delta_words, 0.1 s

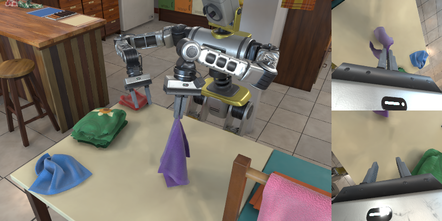R -93 661 1026, 26 82 -51, -89 -1 -46, 51. L 43 523 749, -12 97 -23, -96 -17 -22, 4. Base. Camera 1659, 0 56 83, 100 -1 0

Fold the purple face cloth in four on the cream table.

R right 0 L right 0 tipaway 0 close 4 B500500500
